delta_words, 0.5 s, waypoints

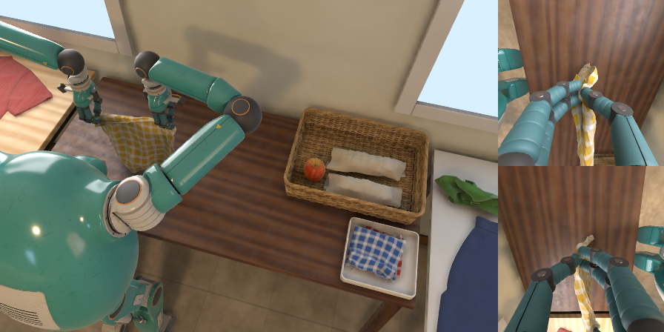R -231 1002 877, 10 100 1, -30 4 -95, 0, tips 0 -6 146, 12 4 147, -12 3 148. L -477 1038 930, 1 100 4, 28 -4 96, 0, tips 0 7 146, 12 -7 146, -12 -5 147. Base. Camera 2050, 1 81 58, 100 -2 0

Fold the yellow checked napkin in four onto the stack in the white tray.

R right 12 down 19 away 42 tipaway 3 tipright 1t500510495i500494497m500491496 L right 11 down 19 away 43 tipaway 3 tipright 1t500493497i500505498m500506498 B500500500
